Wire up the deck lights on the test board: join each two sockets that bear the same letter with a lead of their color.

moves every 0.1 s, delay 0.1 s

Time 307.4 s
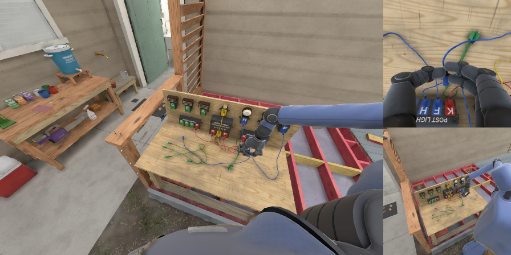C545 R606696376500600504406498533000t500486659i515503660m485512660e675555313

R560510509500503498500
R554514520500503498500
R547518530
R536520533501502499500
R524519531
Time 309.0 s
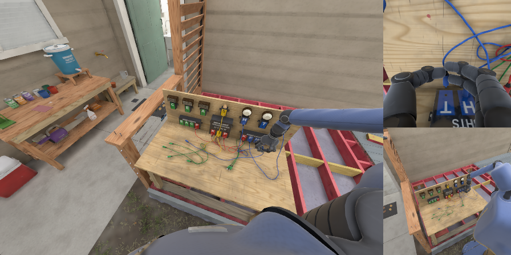C546 R634711395502600505407500538000t500486659i515503660m485512660e674558314

R500498503
R500498503
R500498503
R501498503501499500500
R501498503
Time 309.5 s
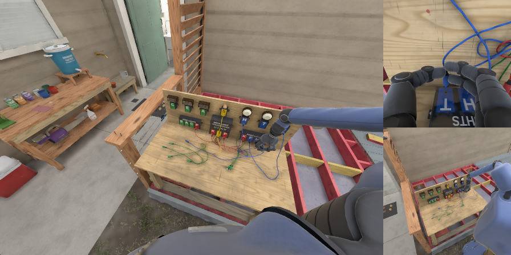C546 R635711397502600505407500537000t500486659i515503660m485512660e673558315

R501498503
R500498504
R501498504
R501498503
R501498504
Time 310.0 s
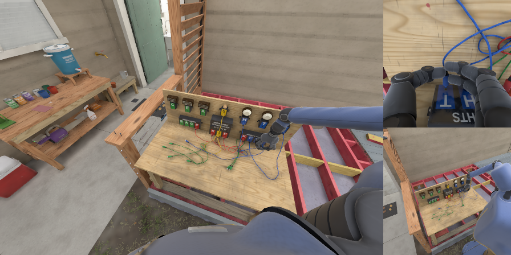C545 R635711399502600505407500537000t500486659i515503660m485512660e673559316

R500499504
R501499504
R501499504
R501499504
R501498505
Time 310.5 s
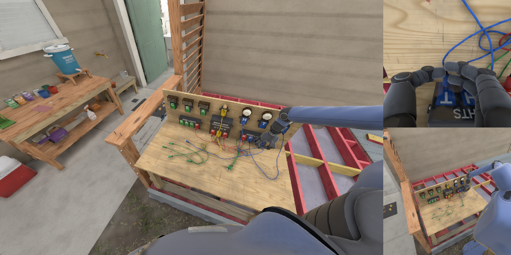C545 R636711401502600506407500537000t500486659i515503660m485512661e672559317

R501498506
R501499507
R502499508
R502499508
hold
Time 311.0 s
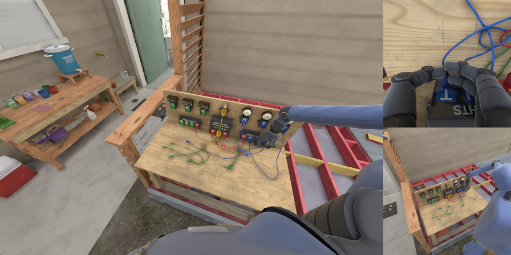C545 R637711403501600505407499536000t500486659i515503660m485512661e672559319

R499499499500500500500
hold
hold
hold
hold
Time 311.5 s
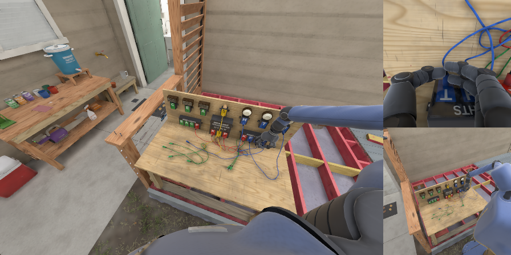C545 R636711403501600506407499536000t500486659i515503660m485512660e672559318

hold
hold
hold
R499498499500500500500
hold
hold
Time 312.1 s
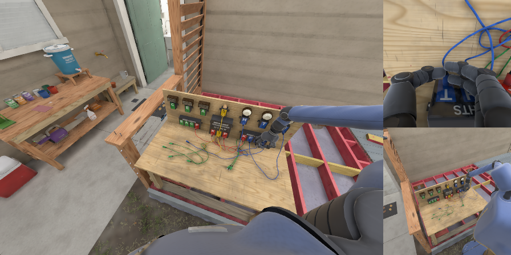C545 R636711403500600506407498536000t500486659i515503660m485512660e672559317

hold
hold
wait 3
R499498499500500499500
R500499499499501498500t500508495i500499497m500494496
Rt500497499i500511499m500504498
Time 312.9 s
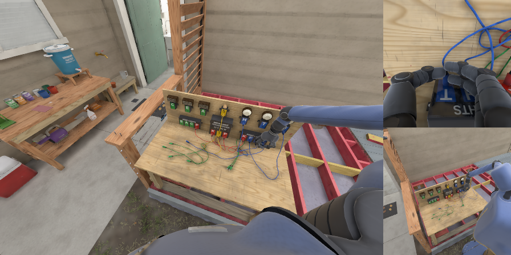C546 R636710403501600506407499536000t500486659i515503660m485512661e672559318

R499499499t500490501i500519500m500510499
R499498499t500489500i500519501m500511500
Rt500490500i500513501m500512501
Rt500497499i500505500m500511502
Ri500501500m500510502
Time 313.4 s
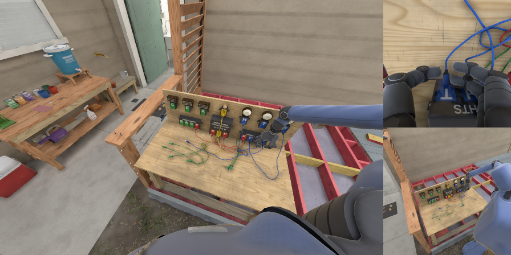C545 R637710403502600505407500537024t500475659i515523660m485519658e672559318

hold
R499500498m500505502
R499499497m500503502
R497496495
R494492490500499499500m500502502
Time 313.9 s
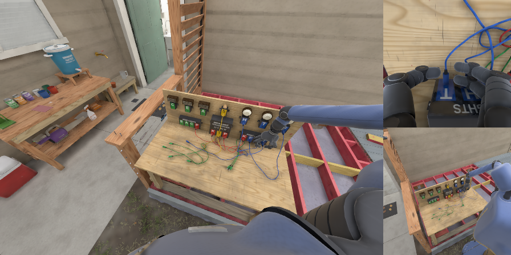C546 R636710402502600505407500537027t500475658i515523660m485526660e672559317

R488488481500497499500m500499501
R481487473499495500500m500496499
R471488465499493500500
R462489459499491500500m500496499
R455492458499489500500
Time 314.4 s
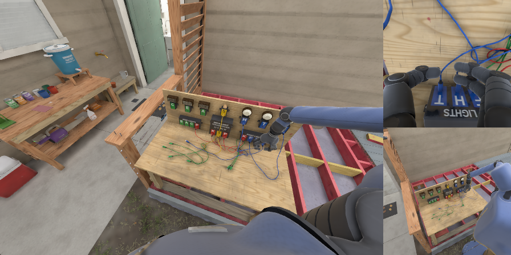C545 R624704387502600505404501527025t500475658i515523660m485524660e676558310

R452494460499488500500e500499501
R447496465499487501500e494500511
R444497470499487501500e490501519
R442498475498488500500
R439498479498488500500
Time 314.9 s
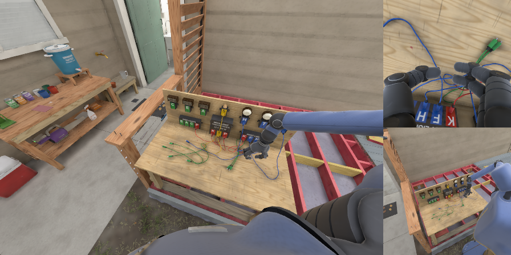C545 R599702372501600504400501506025t500475658i515523660m485522660e672558318

R438498486499488500500
R438498492499488500500e470504546
R438499497498488501500e463504549
R437499502499488500500e459506550
R437500506499487500500e455507549
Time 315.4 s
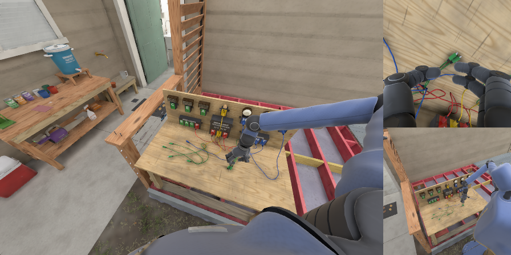C545 R567702367500600502401501484025t500475658i515523660m485522660e653561344

R438500510499487500500e451506547
R439500514499488500500e450505544
R440500517500488500500e448505540
R441501520500488500500e447503537
R442502523499488500500
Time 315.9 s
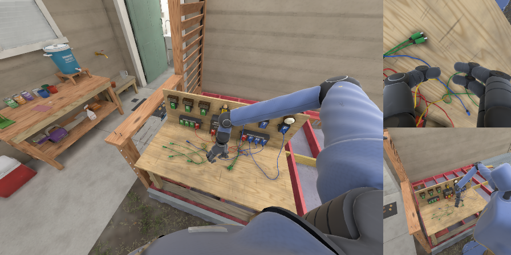C546 R531704375501600501409501460025t500475658i515523660m485522660e624563368

R444503527500488500500
R445503530500487500500
R448505533500487500500e448504522
R451507537500488500500e449504519
R456509542500488500500e450504516
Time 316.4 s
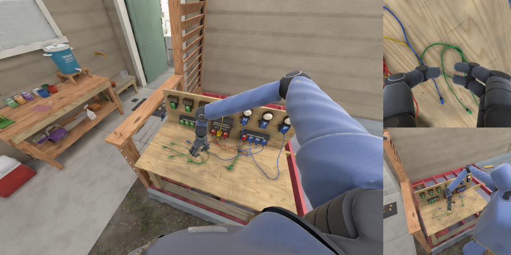C546 R506707391501600499419501441025t500475658i515523660m485522660e595566381

R462512545500488500500e455507512
R471514549501488501500e460508509
R481516549501489501500e467509506
R492515544501492500500e473509504
R501513535501494500500
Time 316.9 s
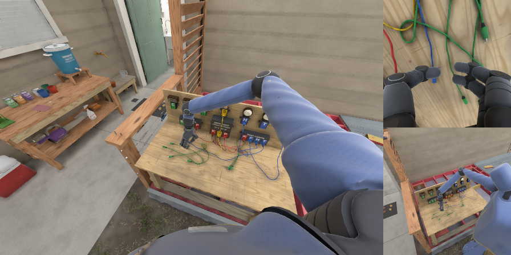C546 R490715416501600498433499426025t500475658i515523660m485522660e574569386

R504508525
R505505515502499500500
hold
hold
R500498499
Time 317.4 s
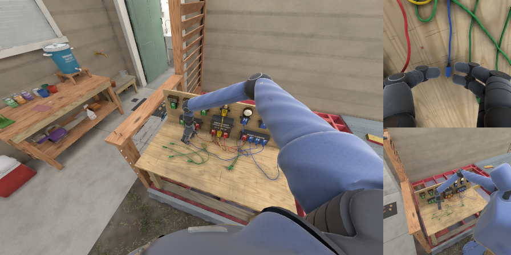C546 R492719426501600499436500423025t500475658i515523660m485522660e571571386

hold
hold
hold
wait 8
R499501497
R499503496
